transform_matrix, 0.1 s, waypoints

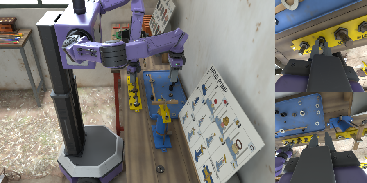R 526 -243 272, 0 0 -100, 9 -100 0, 24. L 328 49 43, 0 0 -100, -42 -91 0, 16. Base. Camera 339 -1198 931, 1 79 -62, 100 0 2
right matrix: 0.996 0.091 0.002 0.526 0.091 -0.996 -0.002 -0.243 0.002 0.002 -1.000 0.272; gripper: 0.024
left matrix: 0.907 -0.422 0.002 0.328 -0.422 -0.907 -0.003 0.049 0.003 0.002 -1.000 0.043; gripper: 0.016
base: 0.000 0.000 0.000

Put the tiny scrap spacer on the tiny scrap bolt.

right matrix: 0.995 0.102 -0.001 0.525 0.102 -0.995 0.005 -0.243 0.000 -0.005 -1.000 0.271
left matrix: 0.910 -0.415 0.001 0.328 -0.415 -0.910 0.003 0.049 0.000 -0.003 -1.000 0.040; gripper: 0.010
